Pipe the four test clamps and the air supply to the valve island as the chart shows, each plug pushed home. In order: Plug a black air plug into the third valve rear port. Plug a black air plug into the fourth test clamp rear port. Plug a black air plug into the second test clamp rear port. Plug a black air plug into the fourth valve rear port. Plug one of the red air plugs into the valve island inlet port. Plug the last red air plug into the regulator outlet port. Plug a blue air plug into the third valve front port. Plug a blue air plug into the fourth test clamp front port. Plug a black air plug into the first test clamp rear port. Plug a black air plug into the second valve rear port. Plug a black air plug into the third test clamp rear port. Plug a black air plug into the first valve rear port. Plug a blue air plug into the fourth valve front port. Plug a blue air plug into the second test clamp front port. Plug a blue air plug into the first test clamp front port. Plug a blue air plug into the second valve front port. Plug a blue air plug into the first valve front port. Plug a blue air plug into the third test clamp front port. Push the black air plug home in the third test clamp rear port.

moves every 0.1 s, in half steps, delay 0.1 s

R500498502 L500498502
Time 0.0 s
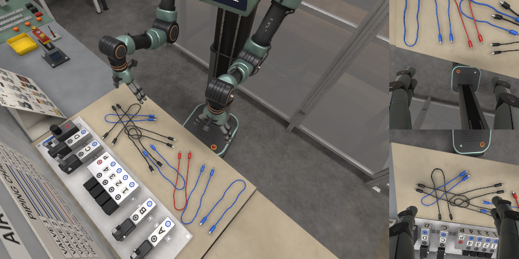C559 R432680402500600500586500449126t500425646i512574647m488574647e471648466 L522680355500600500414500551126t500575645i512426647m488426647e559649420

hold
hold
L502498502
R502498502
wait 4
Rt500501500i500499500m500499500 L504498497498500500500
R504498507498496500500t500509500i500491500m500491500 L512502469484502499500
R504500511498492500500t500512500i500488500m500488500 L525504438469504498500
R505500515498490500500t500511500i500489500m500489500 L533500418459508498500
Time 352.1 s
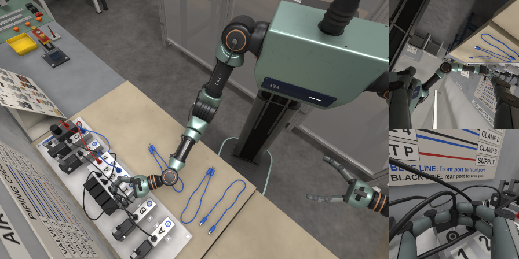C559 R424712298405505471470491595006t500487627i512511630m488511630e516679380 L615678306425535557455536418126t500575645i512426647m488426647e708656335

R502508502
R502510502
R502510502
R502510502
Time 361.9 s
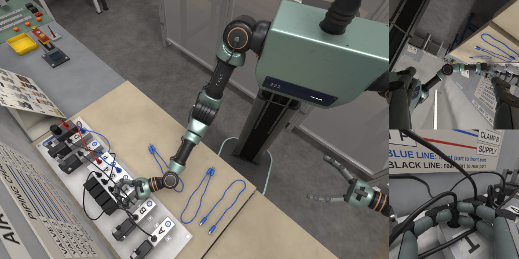C559 R425719298405508471470494595006t500489628i512512630m488513629e515677375 L615679306425534556455536418126t500575645i512426647m488426647e707657335

R518552509
R494504499500500498500
R496504501499500496500
hold
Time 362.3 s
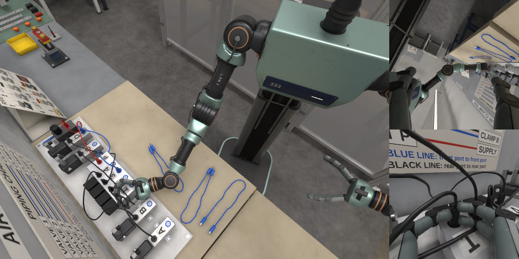C559 R424719297405509471470493595006t500489628i512512630m488513629e515677375 L616679306425534556455536418126t500575645i512426647m488426647e707657335

L498498500
hold
hold
R498500502500500500500
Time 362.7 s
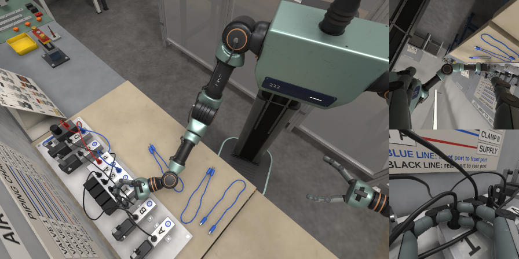C559 R424719297405509471470494595006t500489628i512512630m488513629e515678376 L615679306425534557455536418126t500575645i512426647m488426647e707657335

hold
hold
hold
R498498502500500500500
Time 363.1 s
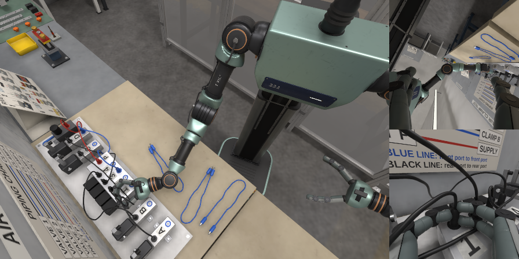C559 R424719297405509471470493595006t500489628i512512630m488513629e515678376 L615679305425534557455536418126t500575645i512426647m488426647e707657335

hold
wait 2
R500498502500500500500
hold
hold
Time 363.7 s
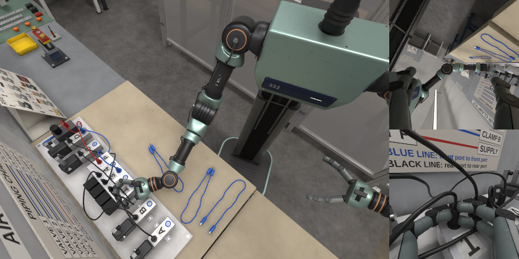C559 R424719297405510471470492595006t500489628i512512630m488512629e515678376 L615679305425534557455536418126t500575645i512426647m488426647e708657335

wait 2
Rt500515490i500486492m500488494
Rt500505496i500495496m500495498
Rt500494501i500505499m500504501
R498498502t500490503i500508501m500508502
Rt500490503i500509501m500509502
Rt500491502i500506501m500509502
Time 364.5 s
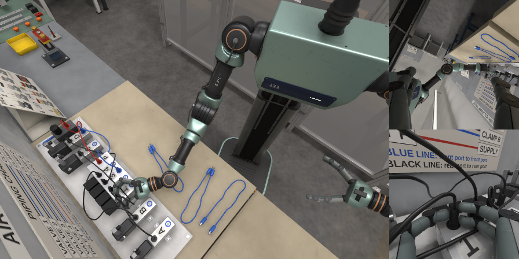C559 R424719298405510471470492595016t500483629i512517630m488515629e515678377 L615679306425535557455536418126t500575645i512426647m488426647e708657335

Rt500494500i500502500m500507502
Rm500506502
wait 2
Rt500499500
hold
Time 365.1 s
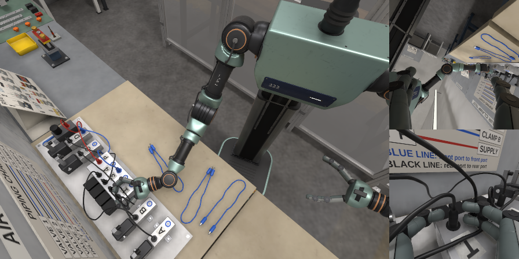C559 R424719298405510470470492595027t500477629i512520631m488521631e515678377 L615679306425535557455536418126t500575645i512426647m488426647e707657335

Rt500500499m500502501
Rm500501500
Rt500503499i500498499m500498499
R511498504498502498500t500506498i500496498m500496498
R526498509495502497500t500507498i500495498m500495498
R537496513495502497500
R539492513t500501500i500498500
R541490510t500499501m500498500
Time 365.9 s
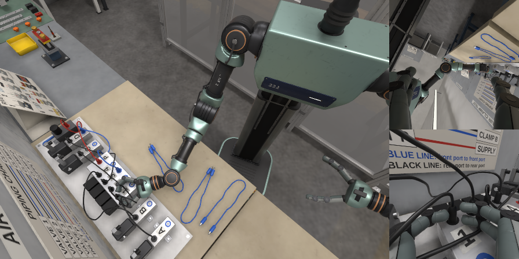C559 R427719299405510471470494595016t500484627i512516629m488518629e518680380 L615679306425535557455536418126t500575645i512426647m488426647e707657335

R542488508i500500501
R545488512t500498501
R548486515t500498501m500499500
R552484518
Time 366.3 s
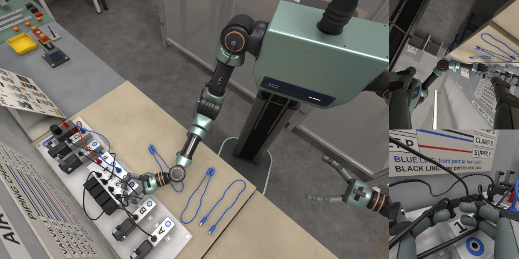C559 R432716302405510471470494595014t500485628i512516630m488517630e522682386 L614679306425535557455536418126t500575645i512426647m488426647e707657335

R555482520i500499500
R559482521t500497501m500499500
R563480520i500499501
R569478521t500497501
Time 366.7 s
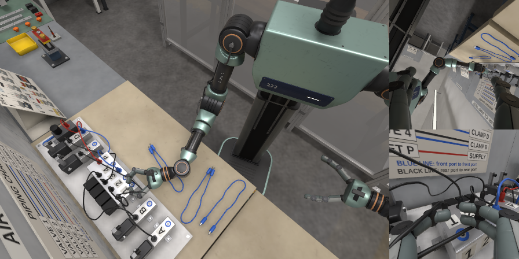C559 R437714307405510472471493595012t500487628i512515630m488516630e527684393 L613679306425535557455537418126t500575645i512426647m488426647e707656335

R574476522m500499500
R573476520i500499500m500498499
Rt500497500i500498500
Rm500498499
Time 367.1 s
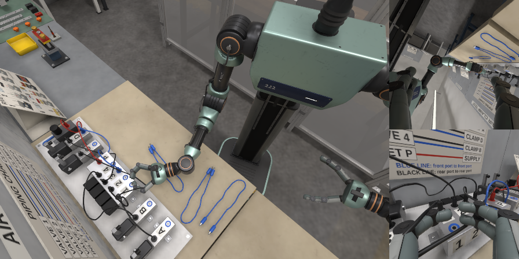C559 R441712312404511474473492596009t500488629i512515631m488515632e531685398 L612679305425535557455537418126t500575645i512426647m488426647e708656335

R517486503500500502500
Rt500497500i500499500m500498499
Ri500499500
hold
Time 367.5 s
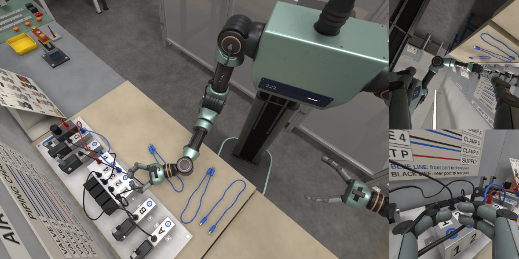C559 R439710312403509478477490597008t500488629i512513630m488514631e529685396 L614679306425535556455537418126t500575645i512426647m488426647e709655335

Ri500499500m500499499
R529494500
Rt500498500i500499500
R527492501
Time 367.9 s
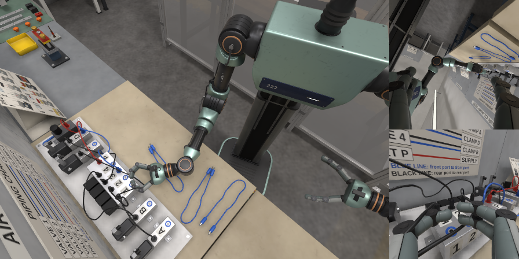C559 R439711312403510477477490597007t500488629i512512630m488513631e529685396 L613679306425535557455537418126t500575645i512426647m488426647e708656335

R523494502
Rm500499499
R523494502
R520494500
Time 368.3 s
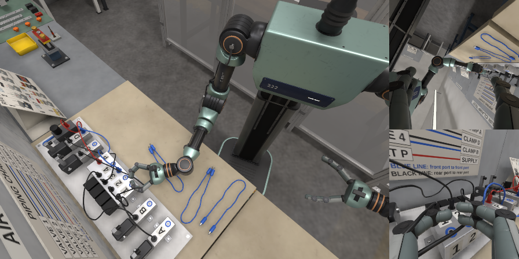C559 R439711312403510477476491597007t500488629i512511630m488513631e528685396 L614679306425535557455537418126t500575645i512426647m488426647e708656335

R518494500
Rm500499500
R518496500
hold
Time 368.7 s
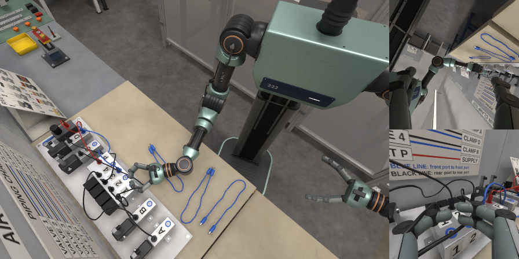C559 R438711312403510477476491597007t500488629i512511630m488513631e528685396 L614679306425535557455536418126t500575645i512426647m488426647e708656335

hold
R509486513499496494500
R498480521500496488500
R492476524501496484500t500498501i500501500
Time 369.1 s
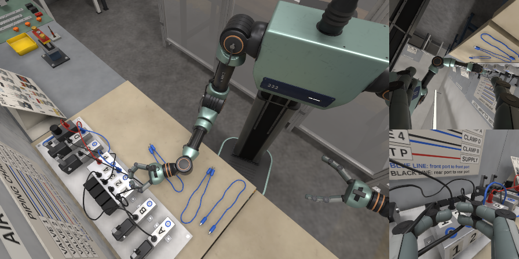C559 R438711313403511477476491597007t500488629i512511630m488512631e527684397 L614679306425535557455536418126t500575645i512426647m488426647e708656335

R489476525501496484500i500502500m500501500
R485476527501496484500
R485476527503496483500
R486470533502498481500
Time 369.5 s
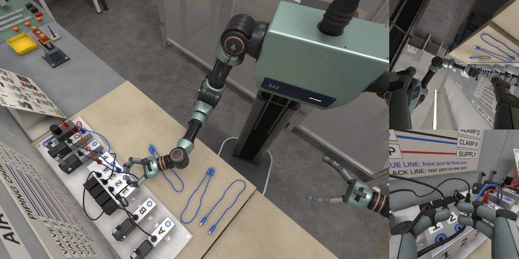C559 R433708317406523476474492596010t500486630i512513630m488513631e521683403 L614679305425535556455536418126t500575645i512426647m488426647e708656335

R491468538502498479500
R492466542504496477500t500501499
R494462544504496477500
R497456545501496475500t500503499
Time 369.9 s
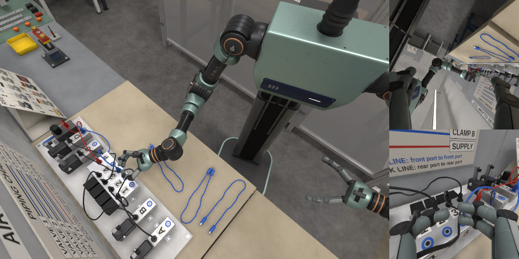C559 R429705323410537478474491596012t500484630i512513630m488513631e511680411 L614679305425535557455537418126t500575645i512426647m488426647e708656335

R503458544499494476500t500503499
R497482527501496484500t500501500
R493496505
hold
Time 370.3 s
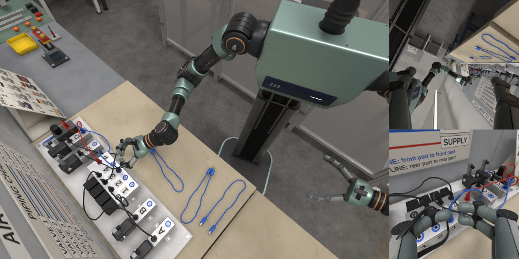C559 R428698332416550478471494595009t500487629i512513630m488513631e498671421 L615679307425535556455536418126t500575645i512426647m488426647e708656336

Rt500499500
hold
hold
R501496506
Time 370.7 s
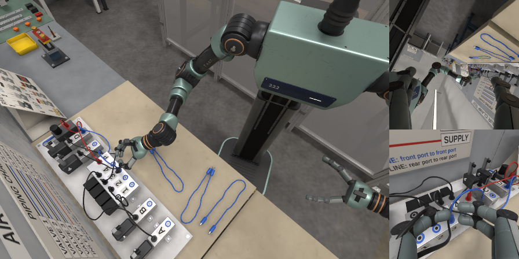C559 R428699330417551478471494595010t500486629i512513630m488513631e498671420 L615679305425534557455536418126t500575645i512426647m488426647e707657335

R501496504
hold
hold
hold
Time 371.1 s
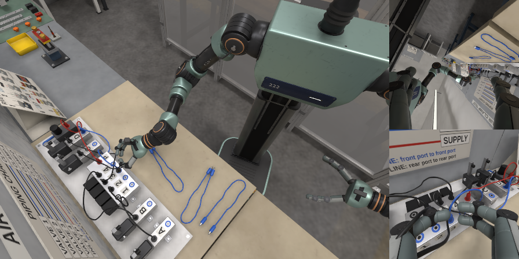C559 R428698331417551478471494595010t500486629i512513630m488513631e497671421 L615679306425535557455536418126t500575645i512426647m488426647e707657335

hold
Rt500501500
R503498506500502500500
R509500517502508502500
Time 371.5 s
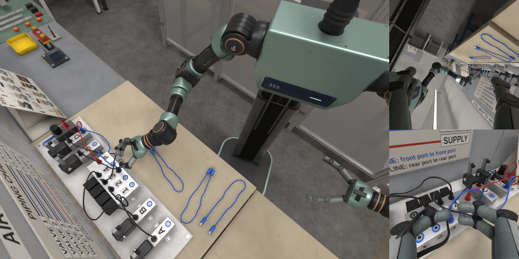C559 R428698331417551478471494595010t500486629i512513630m488513631e497671421 L615679306425535557455536418126t500575645i512426647m488426647e707657335

R516500529506514501500
R519500537508516500500
R521500537508516500500
R521500537507518503500
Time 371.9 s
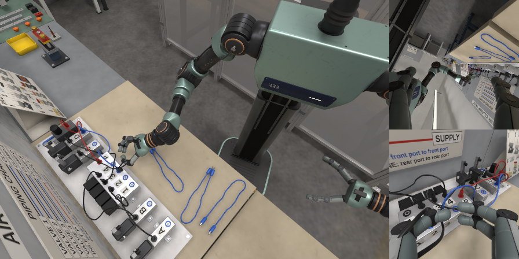C559 R430699336415551486478490597009t500486629i512513630m488513631e500672421 L615679306425535557455536418126t500575645i512426647m488426647e707657335

R519502537509518502500t500499500
R519502537508518500500
R522502539508518500500
R521500537507518503500
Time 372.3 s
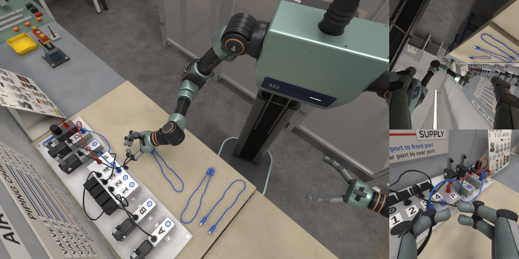C559 R434699344414551500491484598010t500486629i512513630m488513631e505675421 L615679306425535557455536418126t500575645i512426647m488426647e707657335

R519504535508516500500
R515516526514514497500
R511530514521510494500
R509534506525508491500t500501500
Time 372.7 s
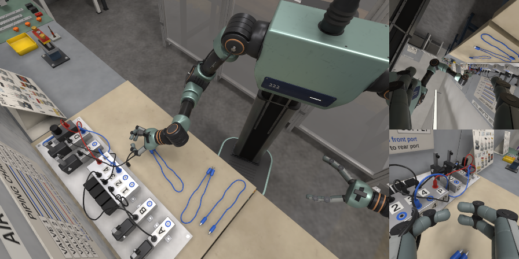C559 R438701351415550514502477597011t500485629i512513630m488513631e510677419 L615679306425535556455536418126t500575645i512426647m488426647e707657335

R509536506525508491500
R510538508525508491500
R510538508525508491500
R509538506524508489500
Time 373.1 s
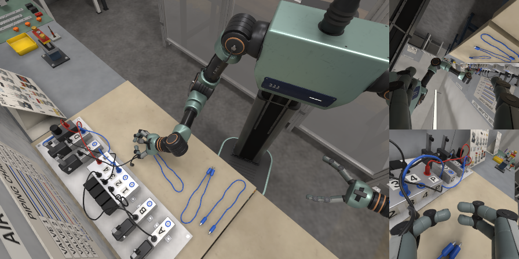C559 R440709352419552528506460591010t500486629i512513630m488513631e515681411 L615679305425535556455536418126t500575645i512426647m488426647e707657335

R510536508524508489500
R510538508525508491500
R510536508523508491500
R507524507
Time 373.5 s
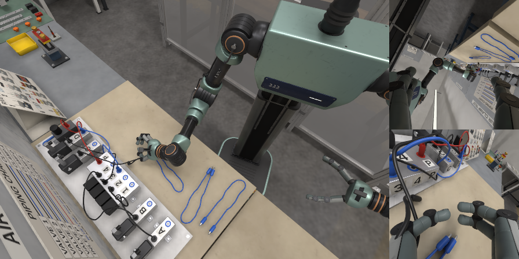C559 R441717354425550542509444582010t500486630i512513630m488513631e517682402 L615679305425535556455536418126t500575645i512426647m488426647e707657335

R505510505506500497500
hold
R503500506
R503500506498500500500
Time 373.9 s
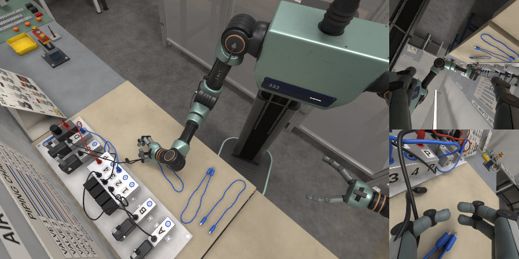C559 R442720354427549547509439579010t500486629i512513630m488513631e518683398 L615679306425535557455536418126t500575645i512426647m488426647e708657335

R500502510491506508500
R499502515483512516500
R497502517478516521500
R497502517476516521500
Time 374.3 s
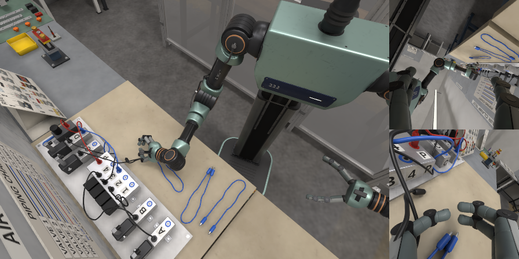C559 R442720355426548548517445582010t500486629i512513630m488513631e518683399 L615679305425535557455536418126t500575645i512426647m488426647e707657335

R498502519476516521500
R497500517476516521500
R497500517476518521500
R495500515478518521500
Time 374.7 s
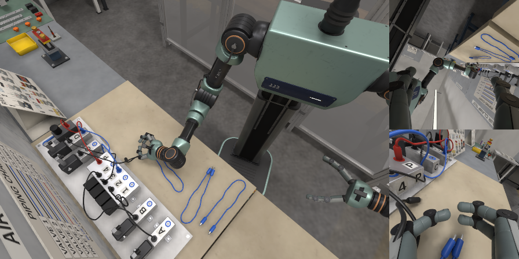C559 R441721358425545548534464587010t500486629i512513630m488513631e518683402 L615679306425534557455536418126t500575645i512426647m488426647e707657335

R495500515476518521500
R495500515476518521500
R497500515476516521500
R497500515478516521500
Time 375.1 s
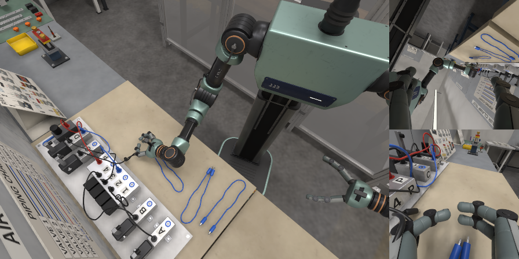C559 R440721361425543550549486586010t500486629i512513630m488513631e517682403 L615679306425534557455536418126t500575645i512426647m488426647e707657335

R498500511486510513500
hold
hold
R500498502500500500500
